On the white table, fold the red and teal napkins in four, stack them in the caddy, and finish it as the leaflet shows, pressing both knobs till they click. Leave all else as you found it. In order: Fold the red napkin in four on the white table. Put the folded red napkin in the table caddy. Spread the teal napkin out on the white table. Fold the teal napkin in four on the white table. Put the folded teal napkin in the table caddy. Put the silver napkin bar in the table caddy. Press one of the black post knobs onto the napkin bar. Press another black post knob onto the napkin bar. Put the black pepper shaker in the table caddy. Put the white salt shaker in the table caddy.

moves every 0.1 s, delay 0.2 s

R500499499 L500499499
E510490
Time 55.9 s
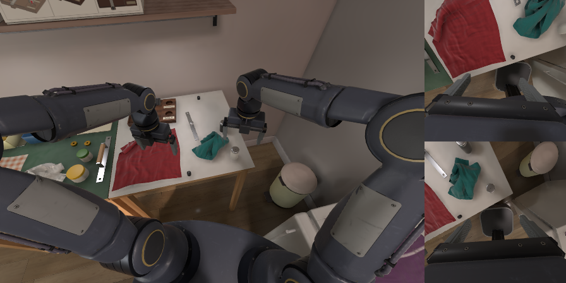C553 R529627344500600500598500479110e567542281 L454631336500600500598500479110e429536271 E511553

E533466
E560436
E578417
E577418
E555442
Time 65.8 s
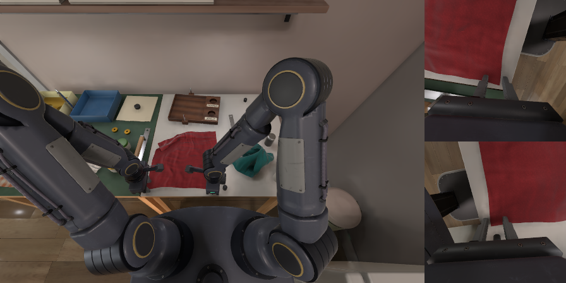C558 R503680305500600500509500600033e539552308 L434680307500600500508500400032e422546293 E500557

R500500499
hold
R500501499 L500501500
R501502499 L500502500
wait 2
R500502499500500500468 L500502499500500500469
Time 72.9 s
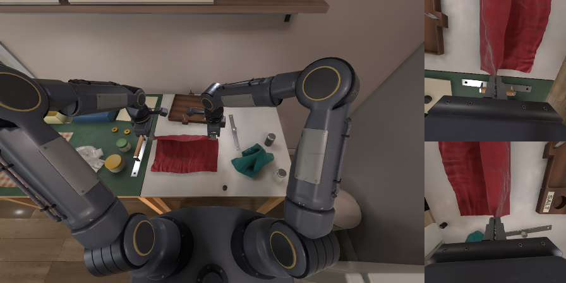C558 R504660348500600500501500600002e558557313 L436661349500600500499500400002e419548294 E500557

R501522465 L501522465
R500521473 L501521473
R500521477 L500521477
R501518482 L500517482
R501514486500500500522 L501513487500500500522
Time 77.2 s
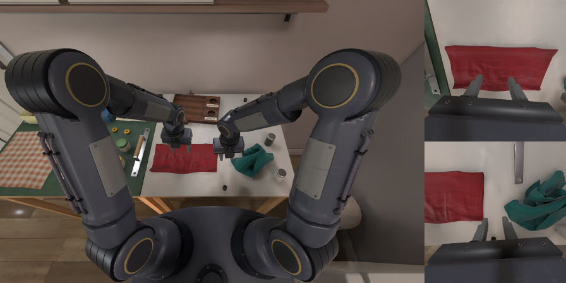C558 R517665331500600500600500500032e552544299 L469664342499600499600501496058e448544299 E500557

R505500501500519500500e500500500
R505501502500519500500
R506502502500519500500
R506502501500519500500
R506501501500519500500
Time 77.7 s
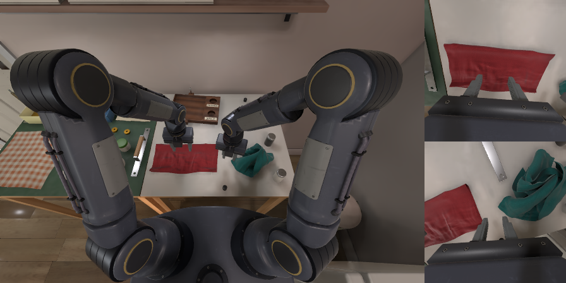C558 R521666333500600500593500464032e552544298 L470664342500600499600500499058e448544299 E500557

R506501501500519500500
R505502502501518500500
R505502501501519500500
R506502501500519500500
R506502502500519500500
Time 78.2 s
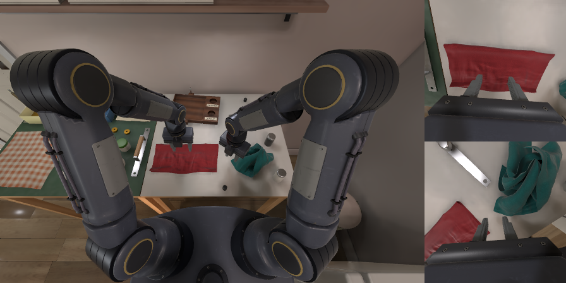C558 R524667334500600500575500434032e549543297 L470664342500600499600500499058e448544299 E500557

R505502502500518500500
R505501501500517500500
R505501501500516500500
R504501501500512500500
R503501500500507500500
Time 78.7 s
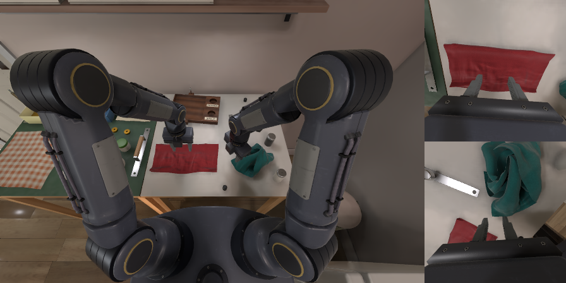C558 R527668335500600500546500411032e547543298 L470664342500600499600500499058e448544299 E500557

R501500499500503500500
R500500499
hold
hold
L501505499502500500500
L501512498504499500500
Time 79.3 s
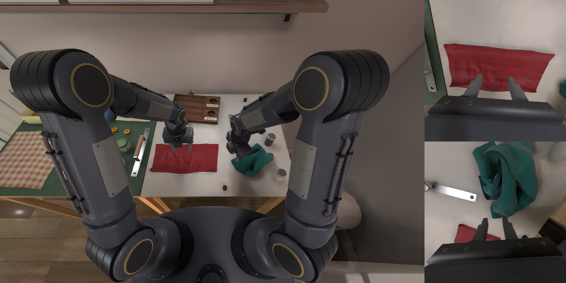C558 R527668335500600500542500409032e547543298 L470664342500600499600500499058e448544299 E500557

L502520497507499500500
L503526496509499500500
L502524496508499500500
L501519497506500500500
R500499499 L500513499
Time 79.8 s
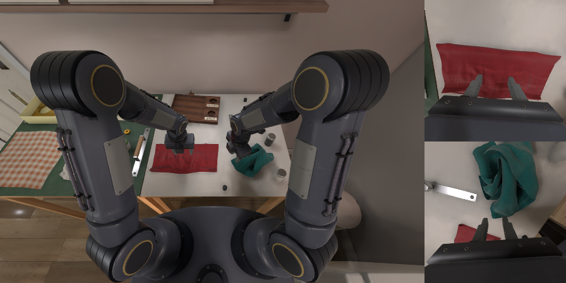C558 R527668335500600500543500410032e547543298 L471674341500600510600500500058e456546303 E500557

L500510499501500500500
L500508499
L500506499
L500505499
L500504499500500500490
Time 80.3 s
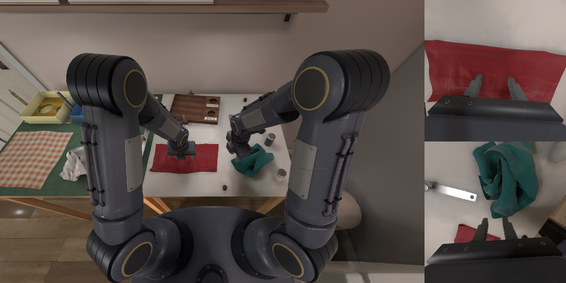C558 R527668335500600500543500410032e546543298 L471680341500599514600500500058e460549306 E500557

L500504499500499500490
L500504499500499500490
L500504499500500500500
L500504499500500500490
L500504499500500500490
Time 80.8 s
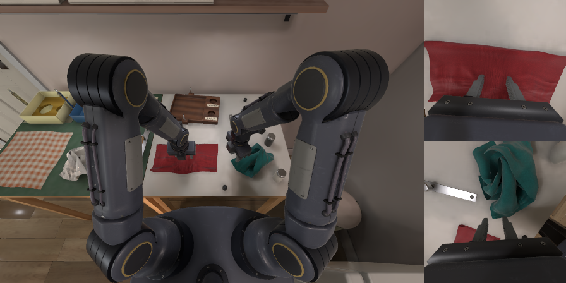C558 R527668335500600500543500410032e546544298 L471680341500599514600500501048e460549306 E500557

L499504499500500500490
L499504499500500500490
L499504499500500500490
L500504498500500500490
L500504498500500500490
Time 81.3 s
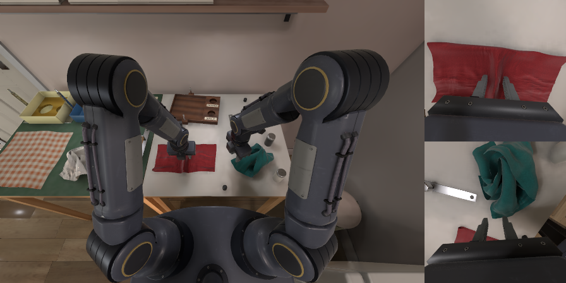C558 R527668335500600500543500410032e546544298 L471680342500599514600500501029e460549306 E500557

L500505498500500500490
L499505499500500500490
L499505499500500500492
L499504498500500500495
hold
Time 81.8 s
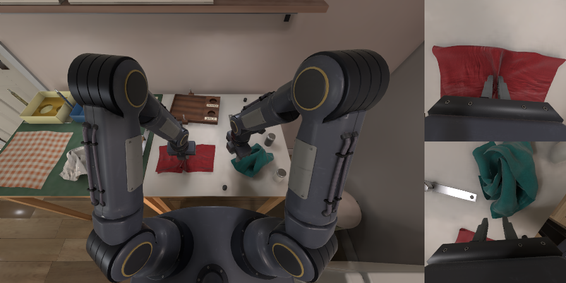C558 R527668335500600500543500410032e546544298 L471680342500599515600500501008e460549306 E500557

hold
hold
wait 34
L499498498
L499490498
L500474499
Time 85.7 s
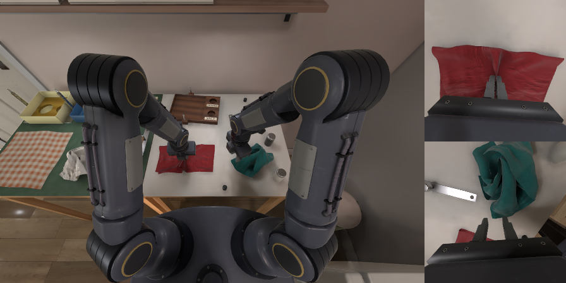C558 R527668335500600500543500410032e546543298 L471680341500599515600500501003e460549305 E500557

L501461500
L504456506
L508456515500501500500
L513467523499502500500
L518477529
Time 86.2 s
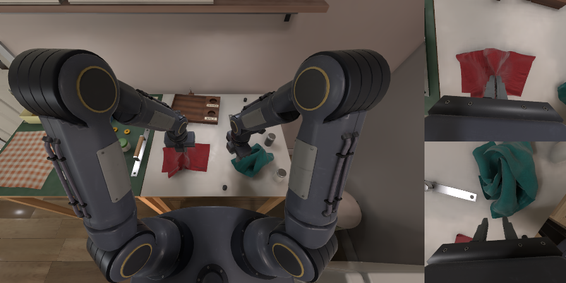C558 R527668335500600500543500410032e547543298 L473658346501599515600500499003e452540293 E500557

L520486533500502499500
L520490534
L520492535500502499500
L520492535
L521492536501502499500
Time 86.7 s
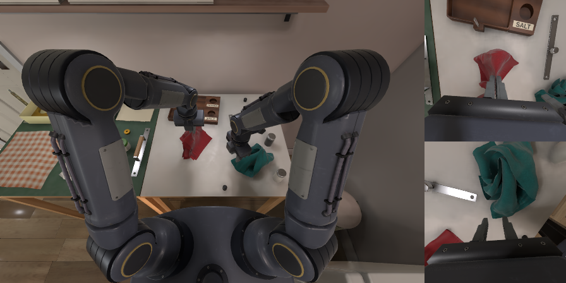C558 R527668335500600500543500410032e547543298 L484652364502599513600498496003e455544300 E500557

L521492535501502499500
L520492534501502499500
L520492535501502500500
L520492535500502500500
L521492535500502499500
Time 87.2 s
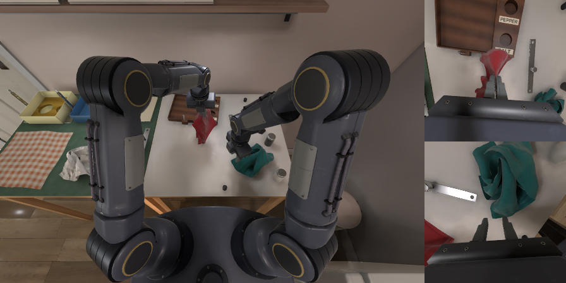C558 R527668335500600500543500410032e547543298 L495648382503599514600498493003e462554310 E500557

L519492537501502499500
L514494536501502499500
L503499533501502498500
L492504530500501497500
L488505522500501497500
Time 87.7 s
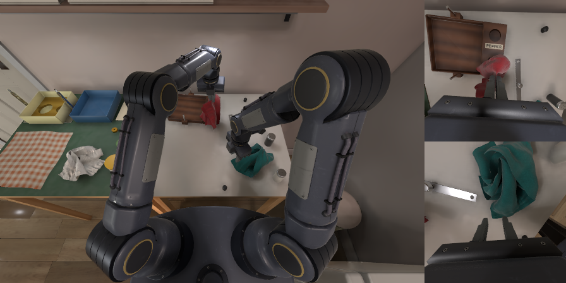C558 R527668335500600500543500410032e546543297 L503646401505599513599496489003e469571322 E500557

L488506512501501497500
L483507510501500497500
L476509513500500496500
L473511513500501495500
L473511510500501495500
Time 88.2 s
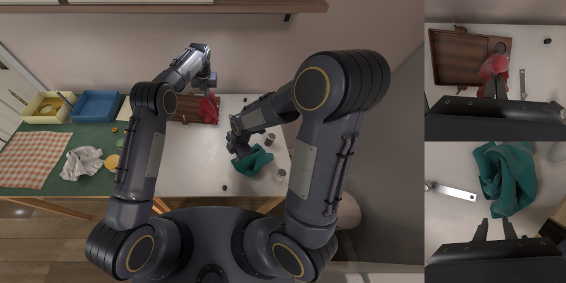C558 R527668335500600500543500410032e546543297 L492650411512598513599489488003e464580328 E500557

L479508506500501495500
L484506503500500496500
L481509503500500494500
L475513503500501492500
L475513503499501492500
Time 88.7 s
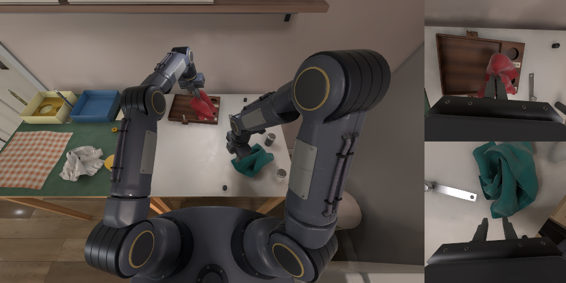C558 R527668335500600500543500410032e546543297 L481656415523597512597479487003e454585331 E500557

L480511502499501493500
L484510501500501494500
L484512500501501494500
L481514501501501493500
L480515501501502492500
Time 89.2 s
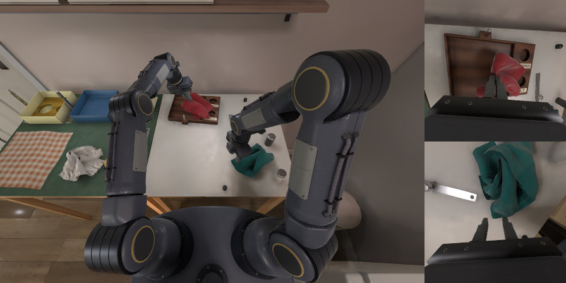C558 R527668335500600500543500410032e547543297 L470663416535593511593466485003e444592333 E500557

L480516501502502492500
L482516500503501492500
L482515500504501493500
L483515500504501493500
L486513500503501494500
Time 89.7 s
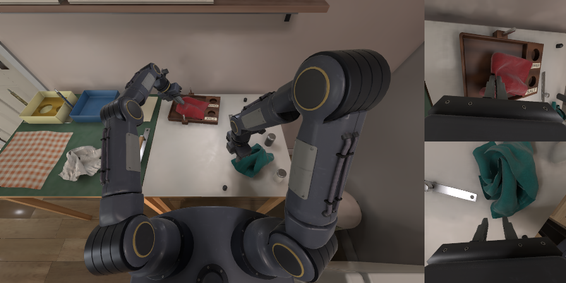C558 R527668335500600500543500410032e547543297 L461671417548587513587455481003e433600333 E500557

L490509500502501496500
L495505499501500498500
L498500499501500499500
hold
hold
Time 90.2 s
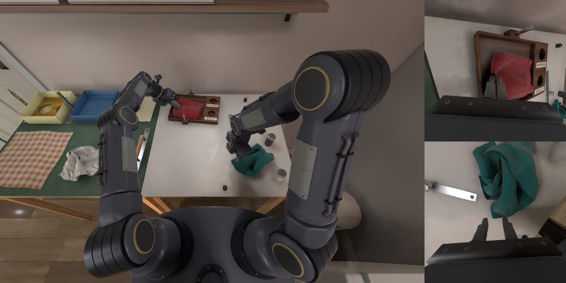C558 R527668335500600500543500410032e547543297 L456676418554583515584450479003e429606333 E500557

R501506499500498500500
R501513498500495500500 L501498498
R501519497500494500500 L501498499
R501521497500493500500
R501517499501495500500
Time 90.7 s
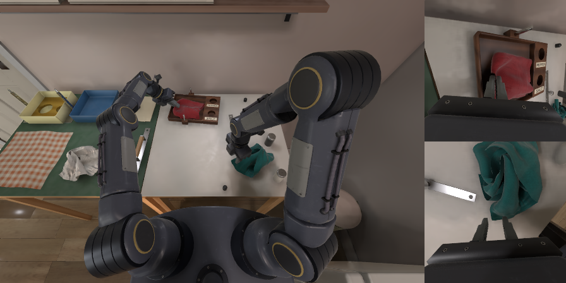C558 R527674334500600500548500412032e545546301 L456675418554583516584450478003e429606333 E500557

R501512499
R501509499
R501507499500500500500
hold
R500502500500500500468 L501499498500500500513
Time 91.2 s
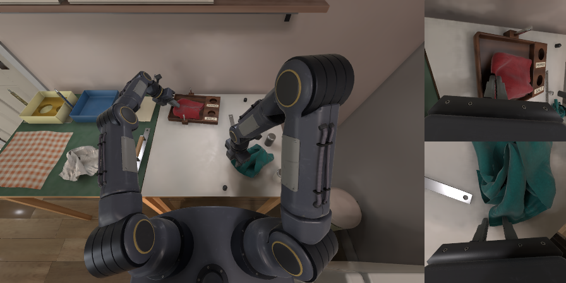C558 R528680334500600500552500415032e543550306 L456675418554583516584450478003e429606333 E500557

hold
hold
hold
hold
hold
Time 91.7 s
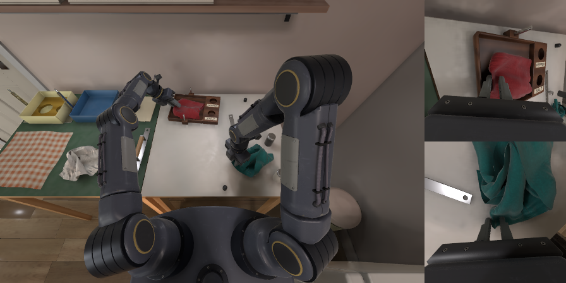C558 R528680335500600500552500415002e543550306 L456675418554583515584450478016e429606333 E500557

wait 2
R501501499 L500498499
R502497499500498500500 L496495499501500500500
R504490499500495500500 L491489500502500500500
R506478499500490500500 L485478500503500501500
R508467500500486500500 L481469499504500502526
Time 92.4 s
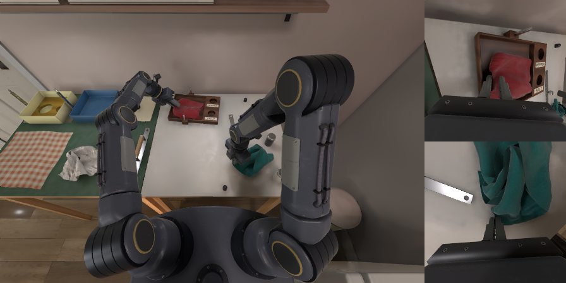C558 R529677334500600500556500417002e545549304 L453672418554583517584450477016e428604332 E500557

R510460501500484500500 L482465494505501502500
R512457502500482500500 L487466488506503501500
R512457501500481500500 L494471480508507498500
R511456501500481500500 L498477472510510496500
R509457501500481500500 L501482467512512495500
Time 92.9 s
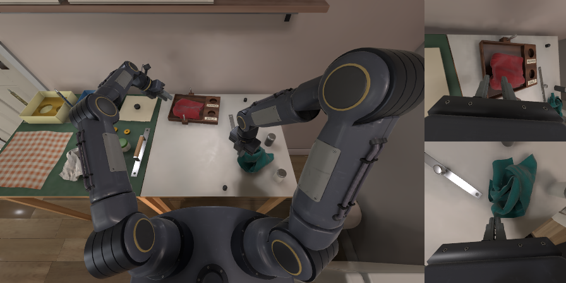C558 R533658335500600500577500437002e558539291 L447657414554581522583453468041e419587325 E500557

R509458501500481500500 L503484467512513495500
R508459501500481500500 L504486468511513495500
R506460501500481500500 L504487468511513494500
R505460501500481500500 L503486468512513494500
R504461500500482500500 L502486468512513494500
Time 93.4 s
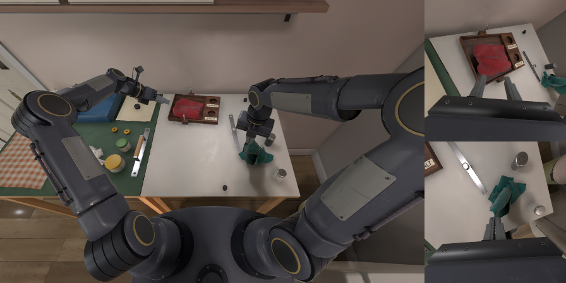C558 R538635336500600500595500468002e569535277 L447649397567570525567456441042e404575311 E500557

R503461500500481500500 L503486468511513494500
R502462501500481500500 L503486468511513494500
R501463501500481500500 L503486468512513494500
R501464501500481499500 L503487468512513494500
R501464500500481499500 L503486468511513495500
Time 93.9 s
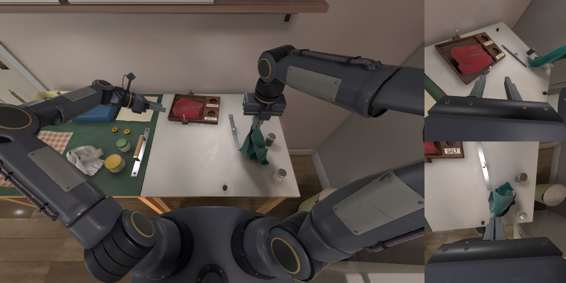C558 R539612337500600500600500507002e573534269 L449641378581555521544467416042e393573298 E500557

R501464500500482500500 L503486468511513495500
R500465501500482500500 L503486467511513494500e485503480
R499466501500481500500 L502486465512513494500
R497469501500481500500 L502487466512513494500
R495469501500481500500 L502486466511513494500
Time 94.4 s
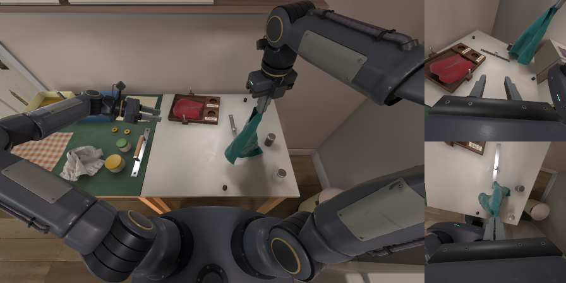C558 R539596338500600500593500537002e573534267 L449635363589544512522481404042e385573287 E500557

R494472501500482500500 L502487468510512495500
R492474502500481500500 L502488471509511496500
R490476502500481500500 L502491478507508497500
R488479502500482500500 L502495487504504498500
R485482502500481500500 L501497494502502499500
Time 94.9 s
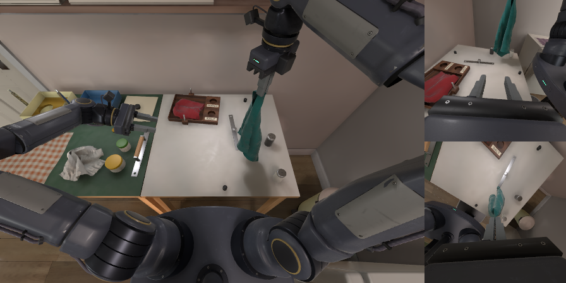C558 R535580339500600500574500568002e571534271 L450629347594535500501498400042e382573279 E500557

R482486502500481500500
R479489503500481500500
R476492503500481500500
R473497503500482500500
R470500504500482500500
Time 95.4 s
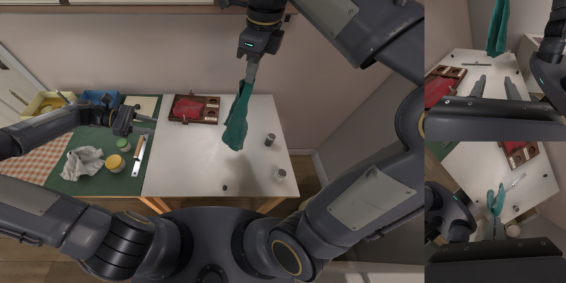C558 R524573341500600500545500589002e565535278 L450628346594534499499500400042e382573278 E500557

R470501504500481500500
R470502504500481501500
R472502504500483501500
R475501503501485501500
R482501502501489500500
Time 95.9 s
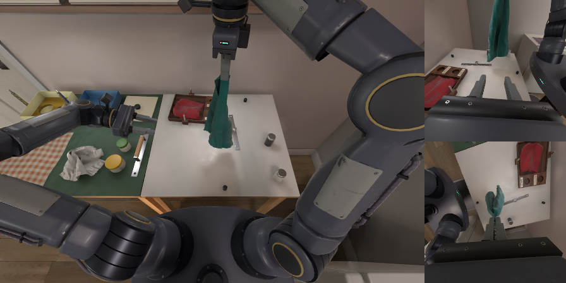C558 R507574344500600499512501599002e556537287 L450628346594534499499500400042e382573278 E500557

R489500500500493500500 L501499498
R496500500
hold
hold
hold
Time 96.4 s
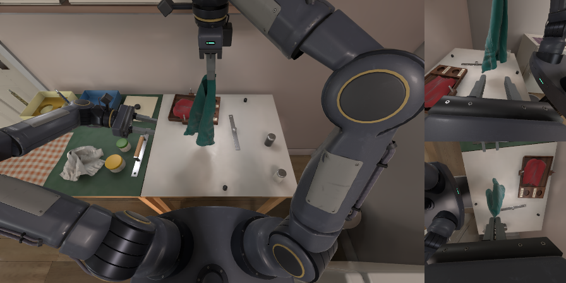C558 R501575346500600500501500600002e552539290 L450628346594534499499500400042e382572278 E500557

hold
hold
R502499498
hold
hold
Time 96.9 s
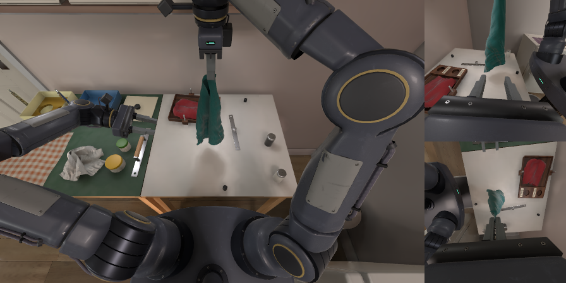C558 R502575345500600500501500600002e552539290 L450628346594534499499500400042e382572278 E500557

hold
hold
hold
hold
hold
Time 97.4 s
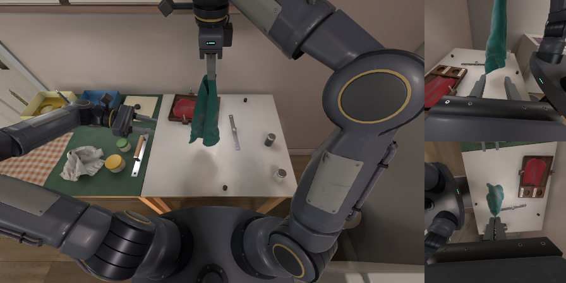C558 R502574345500600500501500600002e552539290 L450628346594534499499500400042e382572278 E500557

hold
hold
hold
hold
hold
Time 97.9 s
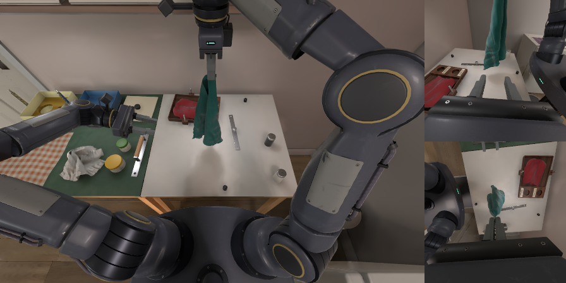C558 R502574345500600500501500600002e552539290 L450628346594534499499500400042e382572278 E500557

hold
hold
hold
hold
hold
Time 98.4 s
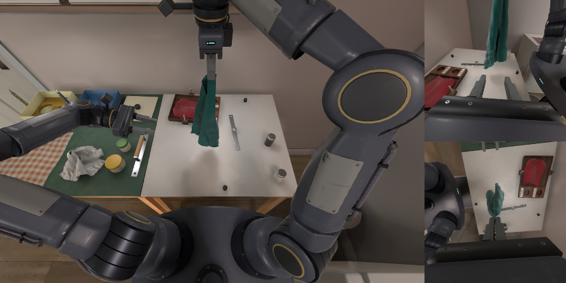C558 R502574345500600500501500600002e552539290 L450628346594534499499500400042e382572278 E500557

hold
hold
hold
hold
hold
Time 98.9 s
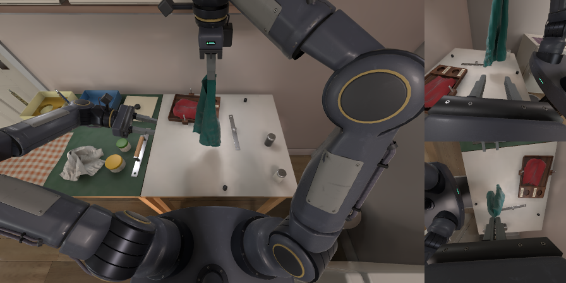C558 R502574345500600500501500600002e552539290 L450628346594534499499500400042e382572278 E500557

hold
hold
hold
hold
hold
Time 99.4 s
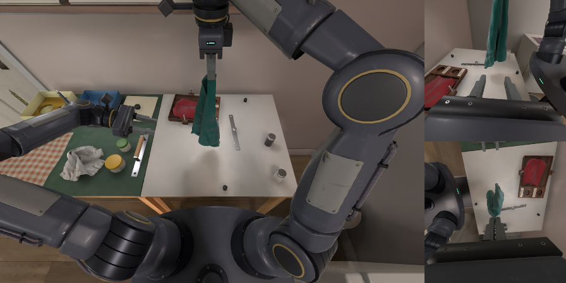C558 R502574345500600500501500600002e552539290 L450628346594534499499500400042e382572278 E500557

hold
hold
hold
hold
hold
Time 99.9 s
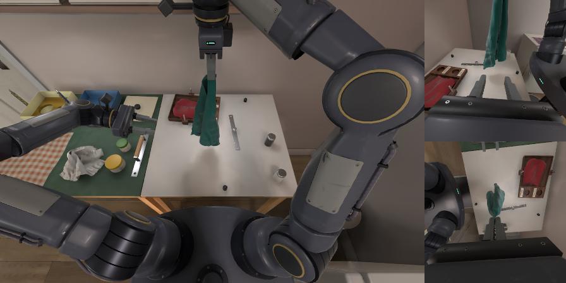C558 R502574345500600500501500600002e552539290 L450628346594534499499500400042e382572278 E500557

hold
hold
hold
hold
hold
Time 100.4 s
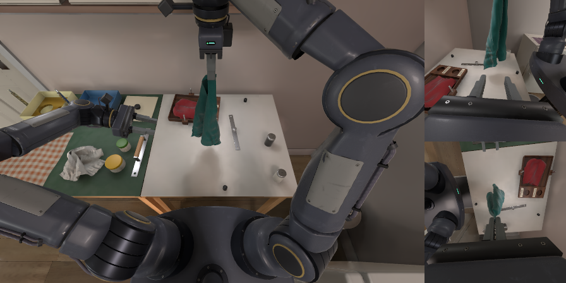C558 R502574345500600500501500600002e552539290 L450628346594534499499500400042e382572278 E500557

hold
hold
L505500499500498500500
L509502498500496500500
L516504496500491500500
L523505495500487500500
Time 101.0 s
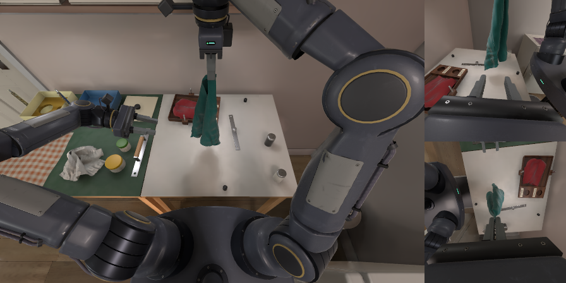C558 R502574345500600500501500600002e552539290 L453629346594534503504500400042e382572277 E500557

L528506495500485500500
L530508495500483500500
L530508494500482500500
L530508494500482500500
L530509496500484500500
